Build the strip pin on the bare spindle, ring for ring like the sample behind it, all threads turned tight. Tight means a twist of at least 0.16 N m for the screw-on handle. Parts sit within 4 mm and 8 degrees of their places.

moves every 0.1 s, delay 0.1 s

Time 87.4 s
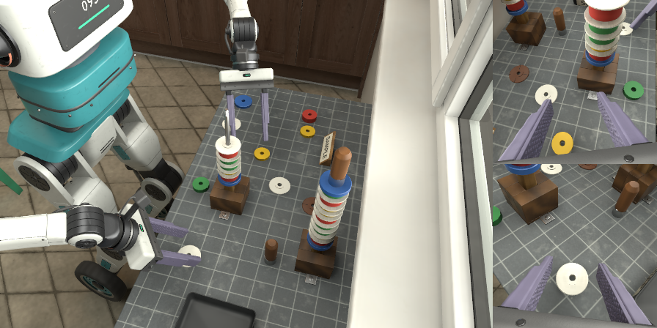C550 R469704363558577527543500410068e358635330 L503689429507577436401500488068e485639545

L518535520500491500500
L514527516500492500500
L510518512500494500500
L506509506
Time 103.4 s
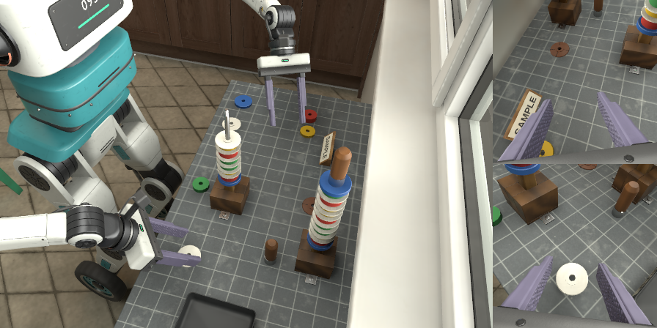C550 R469704363558577527543500410068e358635330 L529690446510576436401499484068e481637552

L532528528501494500500
L525523522501495500500
L518516514500496499500
L509508507
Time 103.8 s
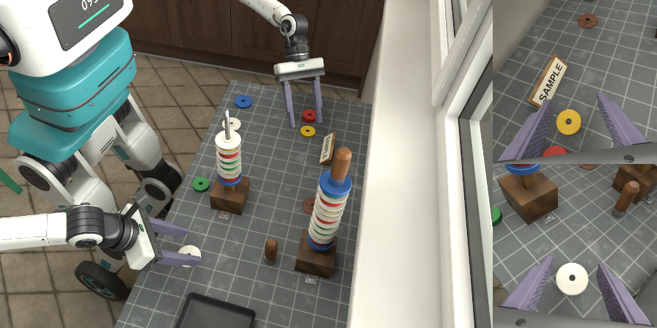C550 R469704363558577527543500410068e358635330 L543702458515577438403500476068e480640553

hold
hold
L500500501
hold
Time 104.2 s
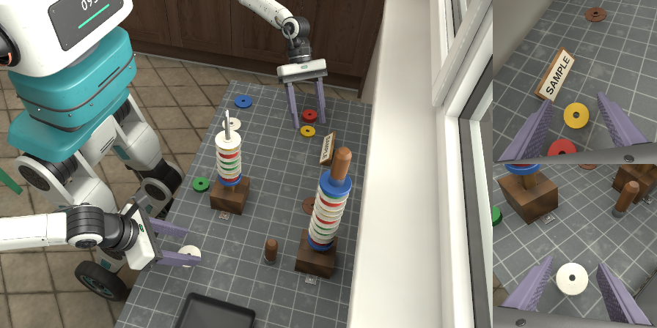C550 R469704363558577527543500410068e358635330 L545704460517576438403500474068e479640552

L500501500
L501508500
L501515501
L501517501
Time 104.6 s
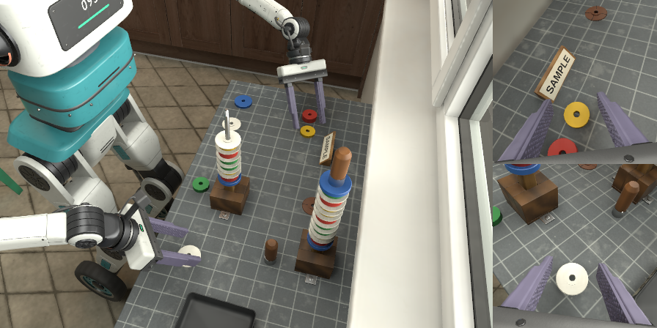C550 R469704363558577527543500410068e358635330 L545706460517576438403501474068e479641552

L500514501
L500508500
L500502500
hold
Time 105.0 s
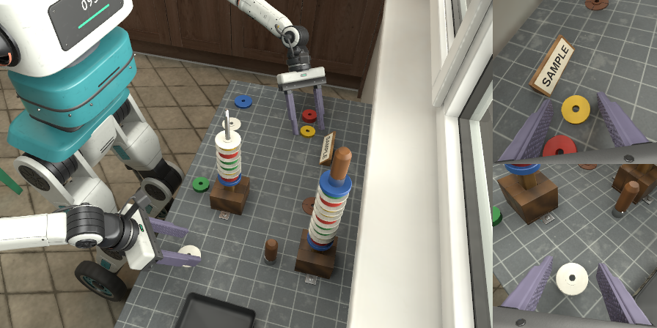C550 R469704363558577527543500410068e358635330 L545712460517576438403500474068e479643551

hold
L500500500500500501460
L500500500500500501460
L501499500500500500460
hold
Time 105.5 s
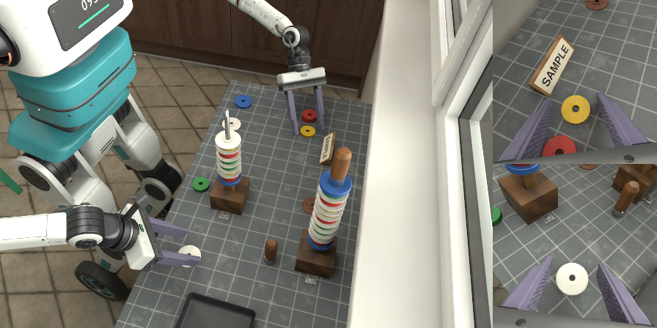C550 R469704363558577527543500410068e358635330 L545712460517576438403500474068e479643550

L500500500500500500460
L500500500500500500460
L499498500500500500490
L497488497500500500490
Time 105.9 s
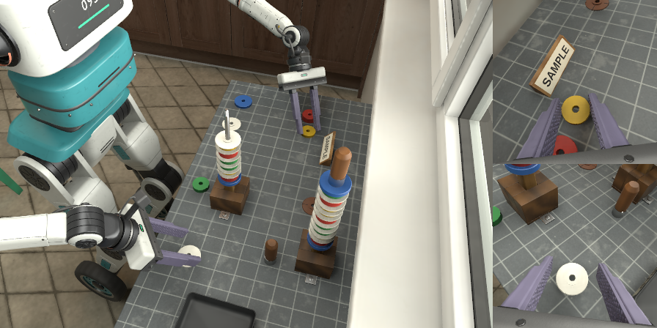C550 R469704363558577527543500410068e358635330 L545711460517576438403500474042e479643550

L494475493500500500490
L488464486
L482459480
L478458476
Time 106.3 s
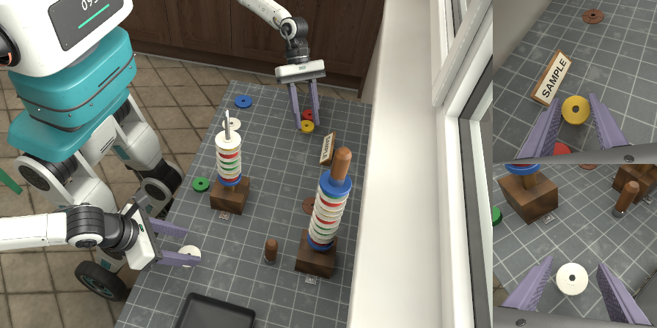C550 R469704363558577527543500410068e358635330 L542701457517576438404500474042e480639553

L477459474500501500500
L476460473
L475461472
L475462472
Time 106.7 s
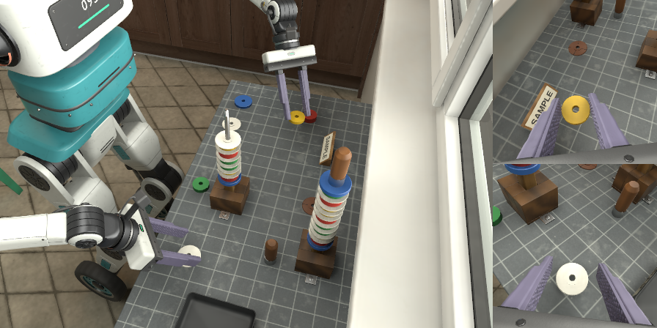C550 R469704363558577527543500410068e358635330 L532683446517577438403500474042e482635552

L476462472500501501500
L476461473
L476460473
L477459474500501500500
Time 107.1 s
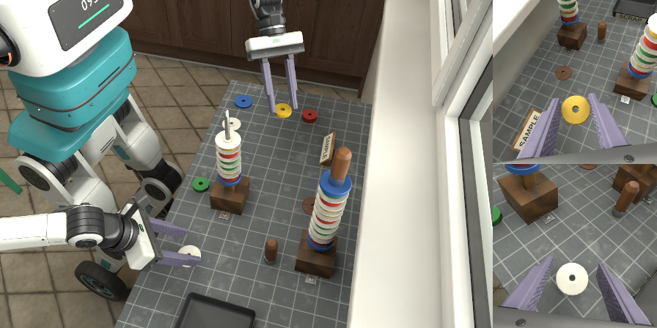C550 R469704363558577527543500410068e358635330 L521665434516577438403500475042e488632545

L478459475
L477459474
L477461473
L475464471499501500500
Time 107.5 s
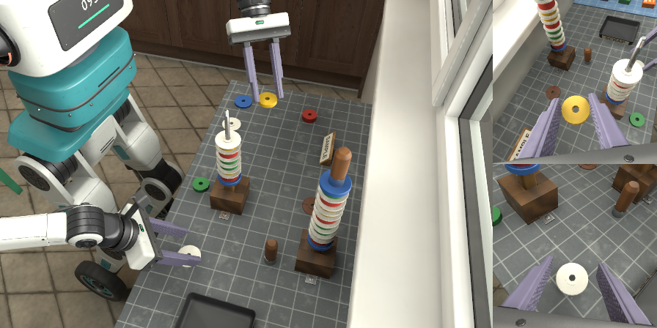C550 R469704363558577527543499410068e358635330 L511647422516577438403500475042e495627532

L472468469
L470476467500501500500
L470486468500501500500
L476495475
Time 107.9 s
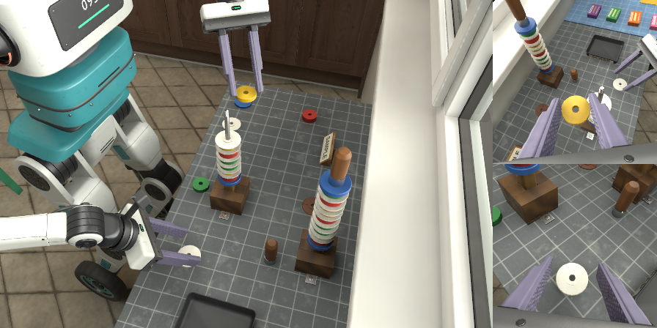C550 R469704363558577527543499410068e358635330 L498633409515577438403500476042e500619514

L484500483
L492502492
L498501498
hold
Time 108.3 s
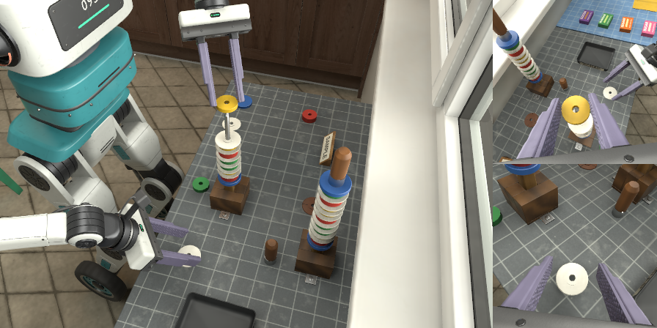C550 R469704363558577527543500410068e358635330 L490632401515577438403500477042e500618505

hold
R500509500 L500502499
R500517501 L500504498
R500518501 L500506498
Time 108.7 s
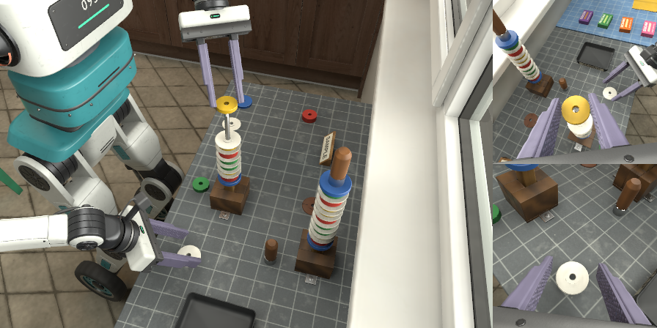C550 R469707363558577527543500410068e358635330 L490633400515577438403500477042e500618505

R500515500 L500509499500501500500
R500509500 L499515500500506500500
L499522500500512500500
L500532500500516500500
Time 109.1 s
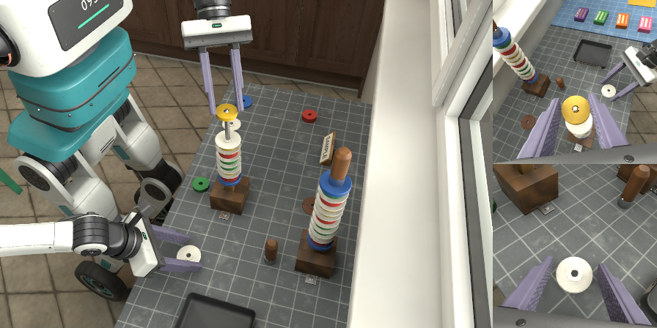C550 R469712363558577527543500410068e359638331 L490638400511577437401500483042e500621506

L499539500500517500500
L499533500499515500500
L499523500500512500500
L499512500500507500500
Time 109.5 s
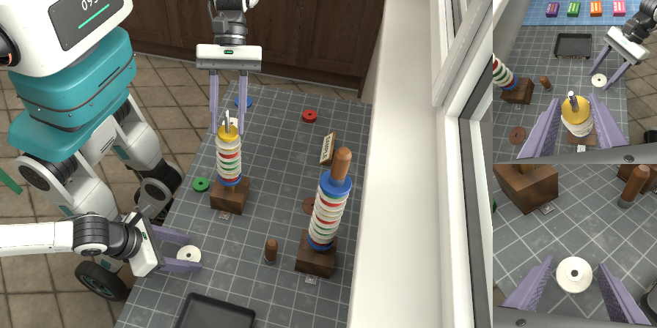C550 R469712363558577527543500410068e359638331 L490653400495576436400500507042e497630512

hold
hold
hold
R500500500501501500460 L500500500500500500525
R500500500501501500460
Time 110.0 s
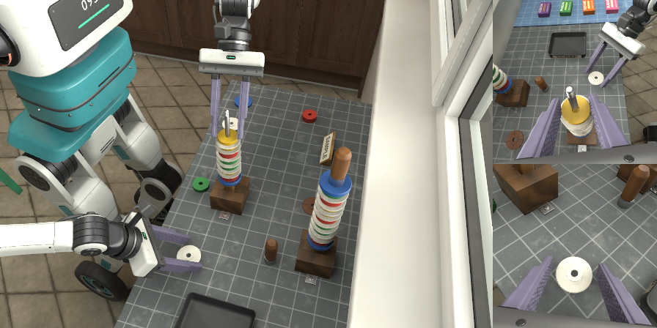C550 R469712363558577527543500410068e359638331 L490655400493576436401500511042e497631513

R500500499500500500460
hold
hold
R499500500500500500490
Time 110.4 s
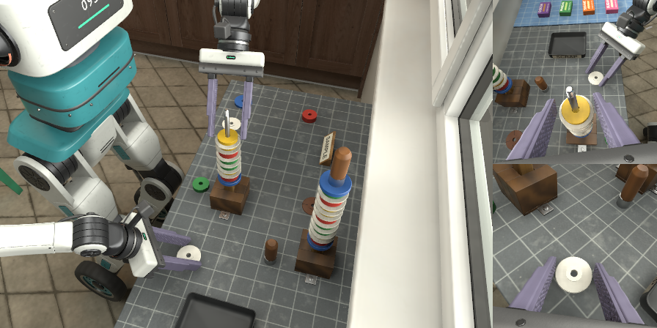C550 R469712363558576527542500409055e359638331 L490655400493576436401500511067e497632513

R500498501500500500490 L501500502
R501488502500500500490 L503500514
R502475504 L506502527
R504463509 L512507537500498500500
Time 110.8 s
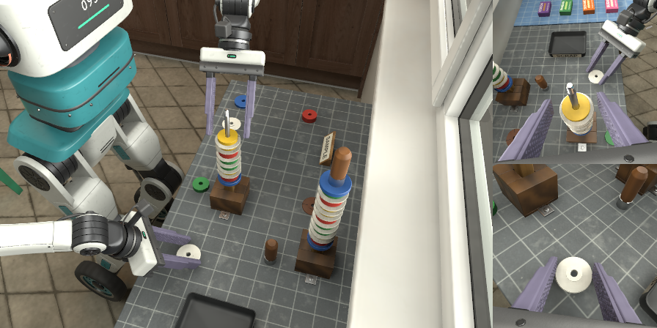C550 R469710363558576527542500409054e359637331 L490655402493576436401500511067e497632515

R506456513500499500500 L519513543501497500500
R507453516 L524520543501496500500
R508453518 L527524540500495500500
R508454519e516495496 L529527537500494500500
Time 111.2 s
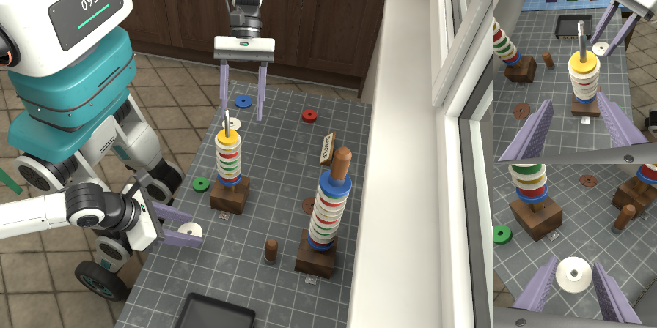C550 R471691368558576527543500410054e360633329 L498660420496577436400500507067e492633534

R508454519500499500500 L531527536500494500500
R509454518 L531527535500494500500e485497528
R509454519501499500500 L532528534501494500500e486496524
R509454519 L532529534501494500500
